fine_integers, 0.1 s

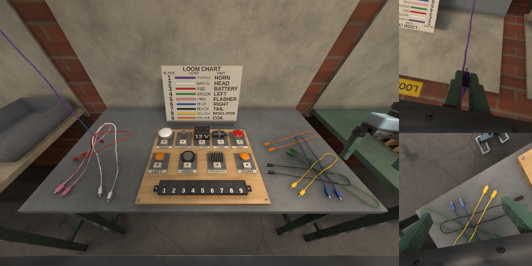R 390 -472 236, -28 8 -96, 30 95 -1, 110. L 525 463 659, 74 -11 -67, 14 99 -1, 11. Base. Head 0 45. Camera 182 0 544, 71 0 -70, 0 -100 0
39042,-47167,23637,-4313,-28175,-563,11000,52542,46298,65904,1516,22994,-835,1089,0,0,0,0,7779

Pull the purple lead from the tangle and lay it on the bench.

39071,-47199,23577,-4312,-28171,-561,11000,52060,46091,69115,101,22067,-230,0,7,-7,0,0,7776
